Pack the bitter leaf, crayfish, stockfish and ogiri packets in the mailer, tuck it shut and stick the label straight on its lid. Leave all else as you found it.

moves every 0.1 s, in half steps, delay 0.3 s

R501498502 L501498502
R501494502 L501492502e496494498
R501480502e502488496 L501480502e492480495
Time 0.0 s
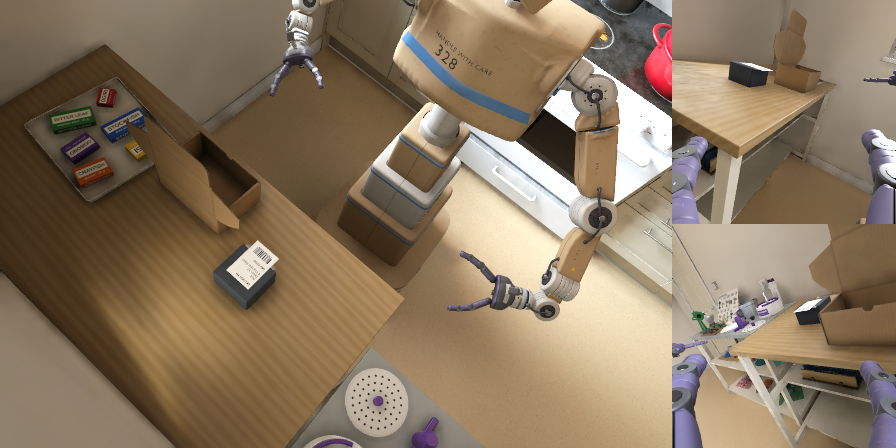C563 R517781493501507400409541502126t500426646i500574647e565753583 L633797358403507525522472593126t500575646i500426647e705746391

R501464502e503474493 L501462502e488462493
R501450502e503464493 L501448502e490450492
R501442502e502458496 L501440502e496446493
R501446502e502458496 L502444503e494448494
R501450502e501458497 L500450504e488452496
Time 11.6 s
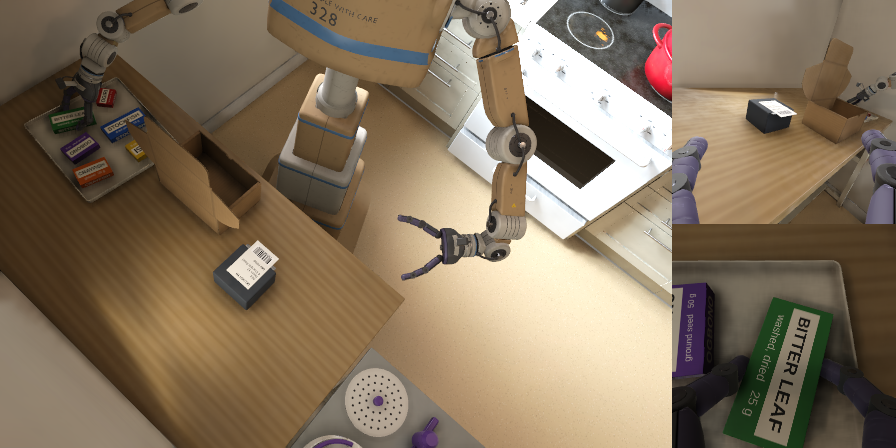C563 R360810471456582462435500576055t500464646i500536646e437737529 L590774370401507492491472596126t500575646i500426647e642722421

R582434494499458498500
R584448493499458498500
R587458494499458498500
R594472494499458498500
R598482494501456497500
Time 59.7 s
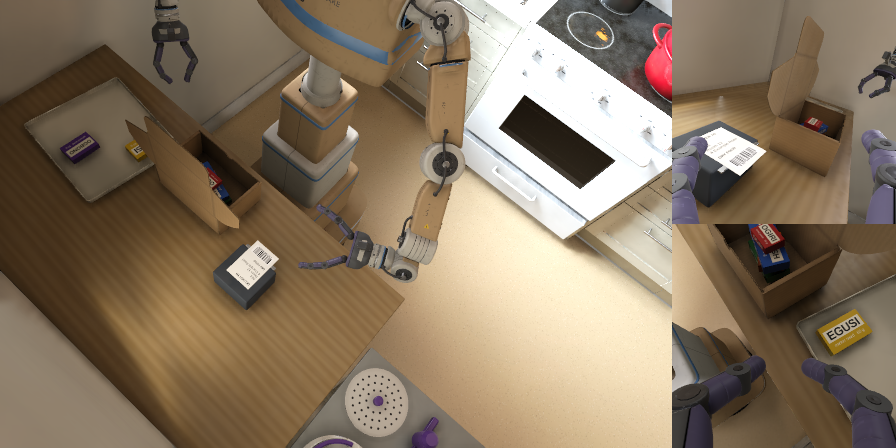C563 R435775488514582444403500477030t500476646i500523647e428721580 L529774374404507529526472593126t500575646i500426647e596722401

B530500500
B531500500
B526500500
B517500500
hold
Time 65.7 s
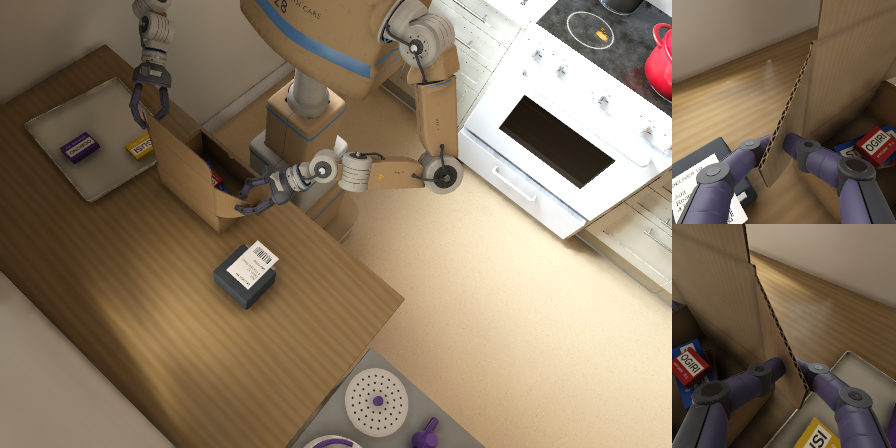C563 R425770442490554417401500512000t500494645i500509646e438742557 L486770391421555474469500595000t500506645i500491647e600736407

R546498494498520501500 L485498543498480501500
R551500486499516503500 L477500546498484501500
R548504486498508504500e574516471 L477504541497490502500
R540506491496502505500e546508487 L484508534494496502500
R531516504491500508500e532500513 L496516531489500505500
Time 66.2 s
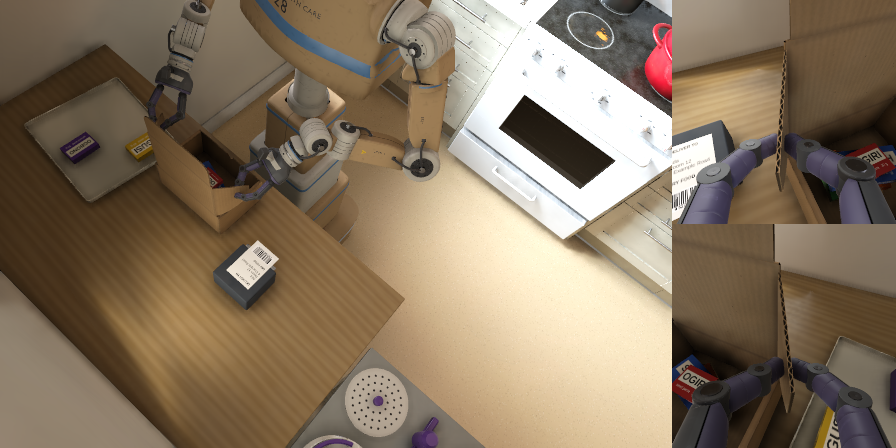C563 R434770441473554420406501533000t500494645i500508646e461750554 L483770401427555458450499587000t500507645i500492646e590748425

R531530518487500513500e530492535 L513530535483502511500
R531544530482498516500e526486548 L524544537481502515500
R530554531480498517500e521486544 L526554536479502516500
R525554527482498516500 L521556529478502514500
R518546517485498514500 L513548520483502511500t500487494i500517492
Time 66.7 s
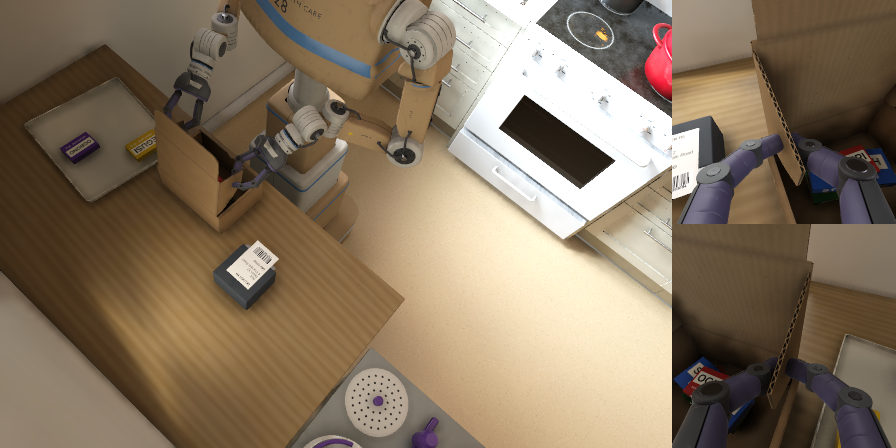C563 R442775443467547418407498536000t500493645i500507645e470749558 L483775409426547452447503585000t500508646i500493646e591750434

R511536510488498510500 L506538513487502509500
R509532506491498508500 L504534509488502508500
R508526505493498507500 L503528508492504505500
hold
Ri500483493 L497504502498502501500
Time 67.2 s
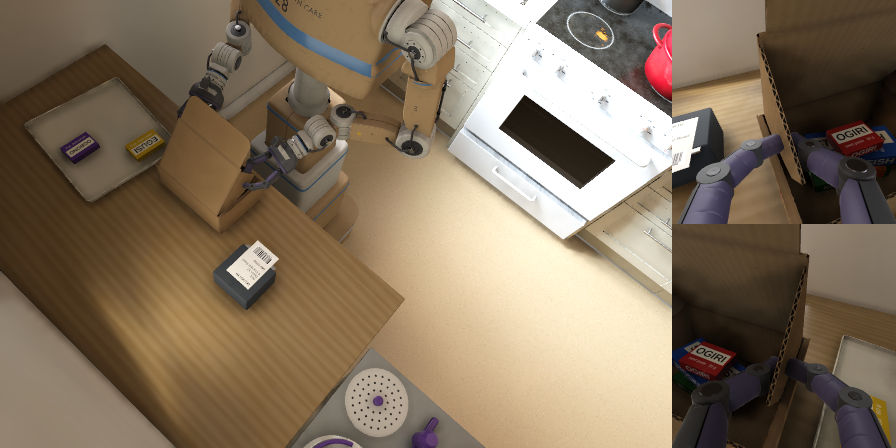C563 R446787448463530412407491537000t500493646i500507645e473748563 L488787414422530446446509583000t500508646i500493645e594751440

L497500502
hold
hold
Lt500493497i500509497
L498500504t500501500i500501500
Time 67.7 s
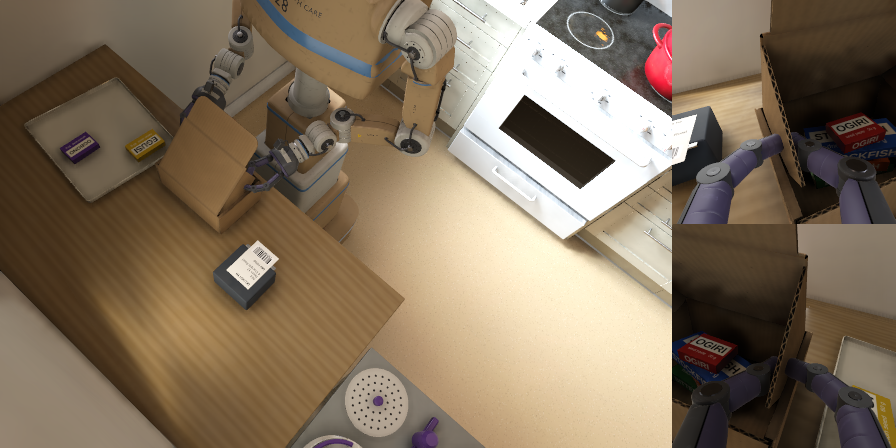C563 R447789449462528412407490536000t500492646i500507645e474748562 L488788414421528446446509584000t500508646i500493645e594751441

L499498506t500502500i500498500
L503496508t500504500i500496500
L519486526497504499500t500511500i500490500
L540476543499508498500t500502500i500498500e542490499
L558472539503512498500t500511500i500487500
L571474514509514496500t500520500i500478500
L578480473518516495500t500531500i500468500
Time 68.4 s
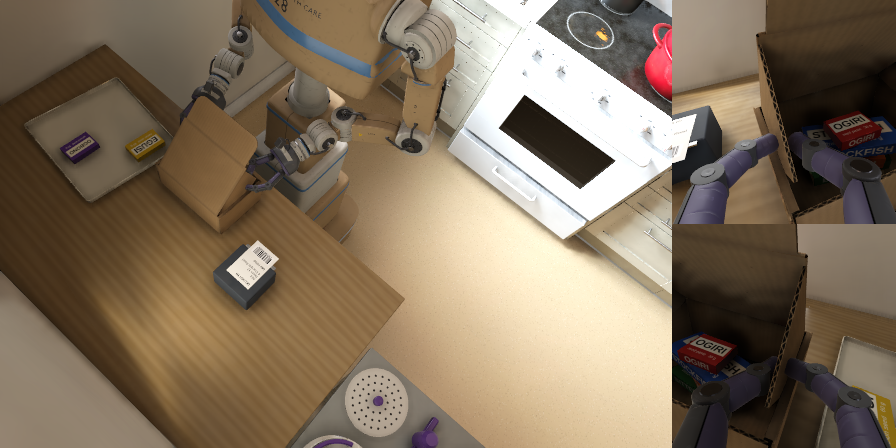C563 R447789449462528412407490536000t500492646i500507645e474748562 L491787418420528447447510584014t500516646i500485646e598750442

L578484440526518495500t500531499i500469500
L544486428530520495500
L505486430533522493500
L472486435532522491500t500503500
R498500501 L458484435534522490500
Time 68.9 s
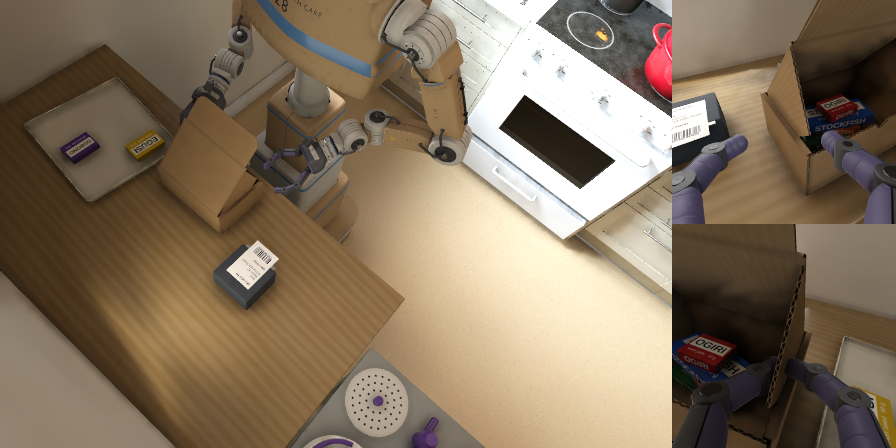C563 R447789449462528412407490536000t500492646i500507645e474748562 L509782414415539463460499592081t500549646i500452647e618735421

L453484438534522490500e459446410
Rt500513493i500485493 L453486438534522490500
L450486437536522489500
L449486443536522489500
L442488447537524491500
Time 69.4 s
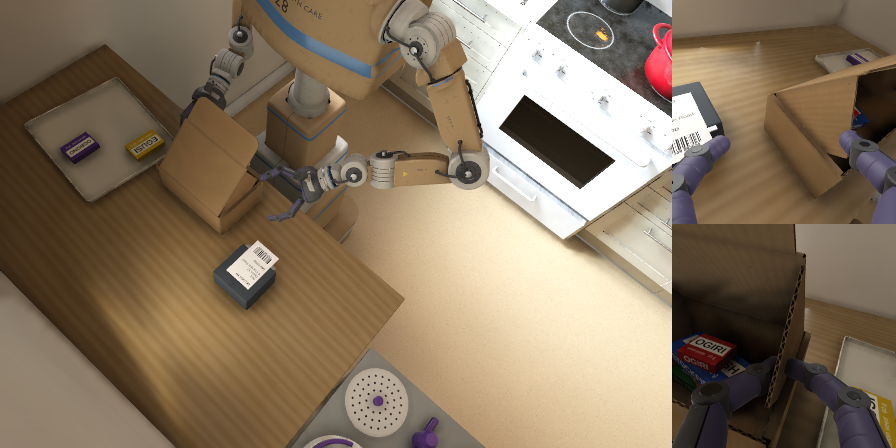C563 R447789448462528412407490536000t500492646i500507645e474748562 L501779398415551492476474594093t500555646i500446647e611721397

L435492461534522490500
L427500490526516493500e391514482
L425508517517512494500e400528503
L427516538511508495500e408534516
L430516543508506497500e415532524
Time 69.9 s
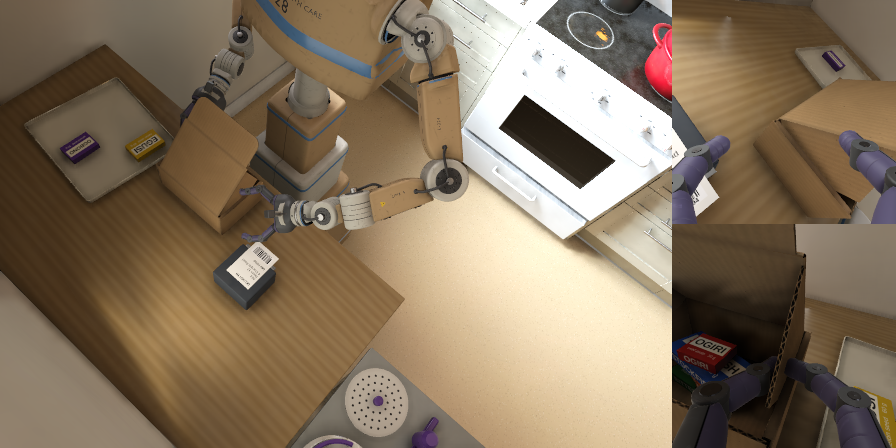C563 R447789448462528412407490536000t500492646i500507645e474748562 L486778386420555524490448585093t500555646i500446647e588719388

L436518544506504498500e425526527
L443522544505504497500
L470528538
L498532530
L510524520500500500500
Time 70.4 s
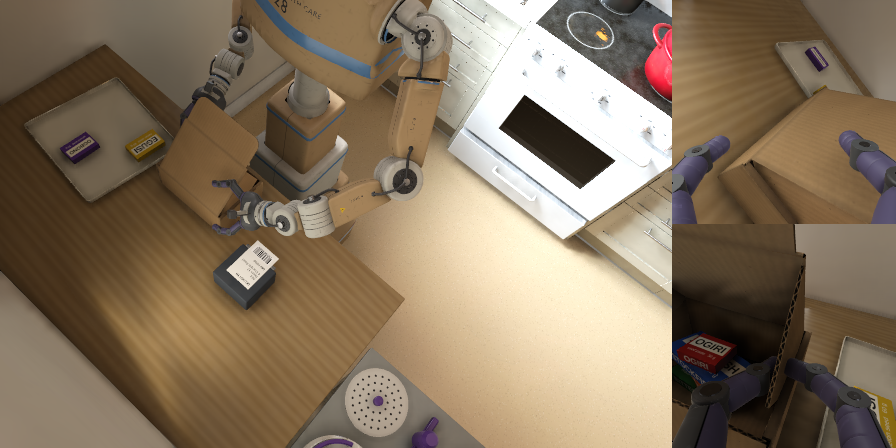C563 R447789448463528412407490536000t500492646i500507645e474748562 L468782395424554535494440580093t500555646i500446647e567726393

hold
hold
hold
hold
hold
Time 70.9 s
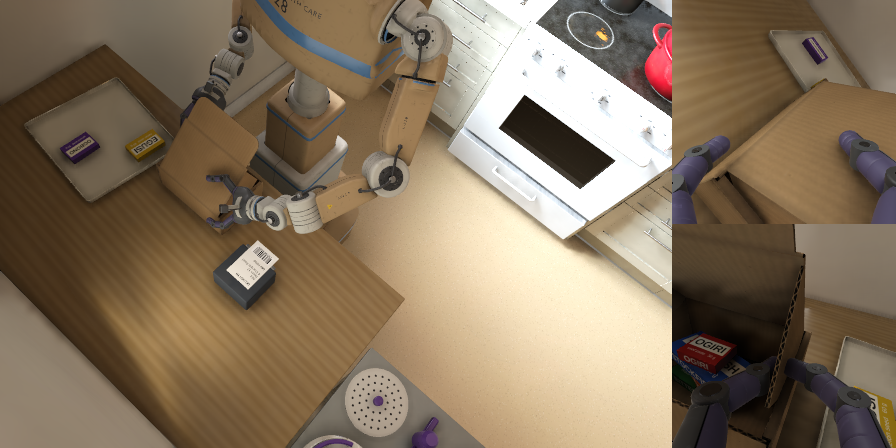C563 R447789448463528412407490536000t500492646i500507645e474748562 L466788400425555536494440580093t500555646i500446647e566729395

Rt500514493i500486494 L502496503
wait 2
L501496502
hold
Rt500511495i500489496
Rt500504499i500496499
R500498504t500499500i500501500
Rt500497500i500503500
R505496508t500495499i500505499
R519486526500498500500t500485499i500515500
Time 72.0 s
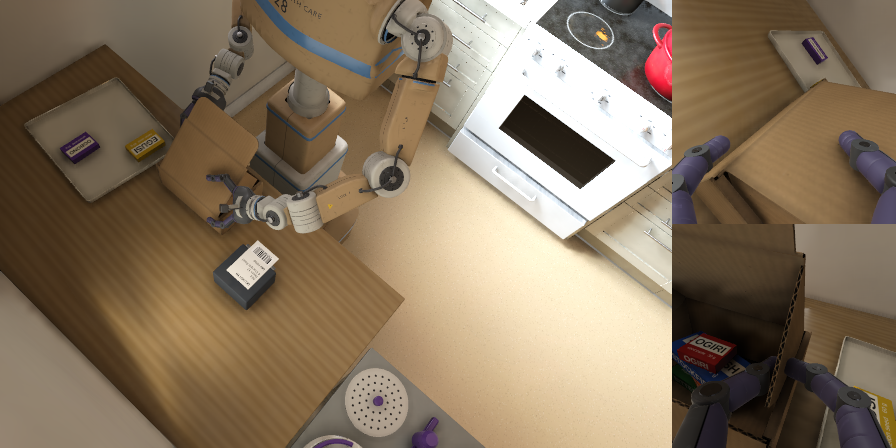C563 R447789448463528412407490536000t500491646i500508646e474748563 L467788400425555536494440580093t500555646i500446647e567729395

R537474545501494502500t500487500
R545468554500488507500t500492500i500510501
R545466552500484512500i500504501
R537468535498480518500
R529468519496476524500
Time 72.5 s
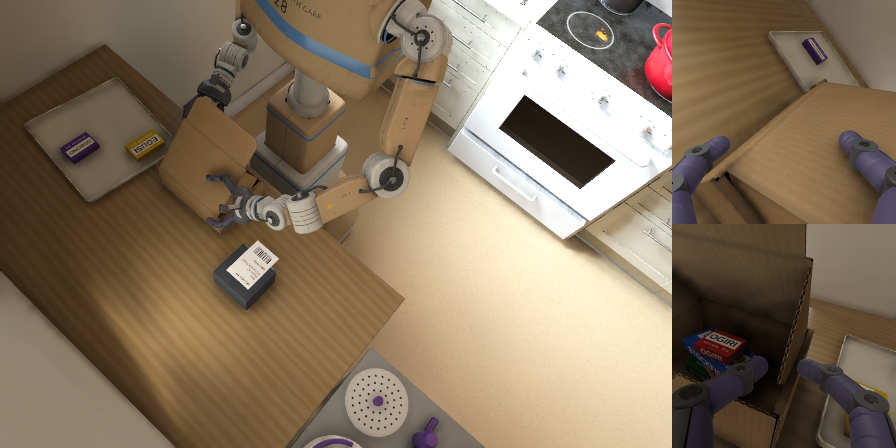C563 R453785456466528410406488532029t500476646i500522646e475744571 L467787400425555536494440580093t500555646i500446647e567729395

R526468511496474527500
R526470511496472527500
R526468511495472529500
R526468511495472529500
R527468509496474527500
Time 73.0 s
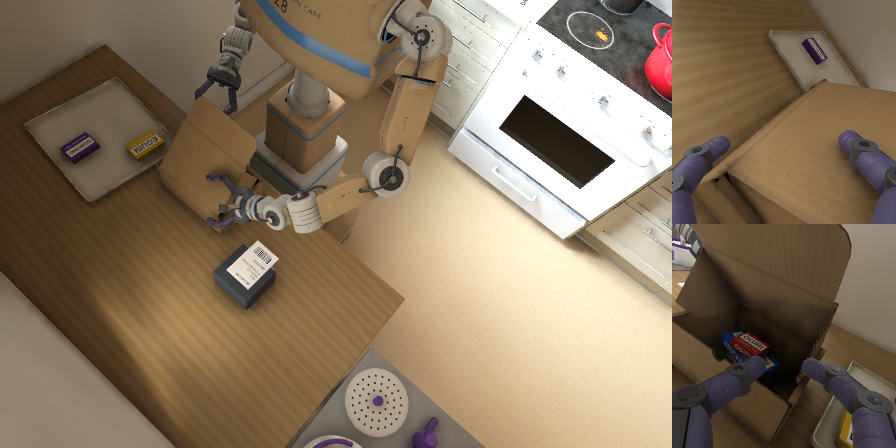C563 R462777461480521404405470513030t500477646i500523647e467739579 L466787400425555536494440579093t500555646i500446647e567729395

R528468506497472528500
R527468501497474528500
R527466497497472528500
R527466490496472527500 Lt500500499
R527466483496472527500e454500480 Lt500501499
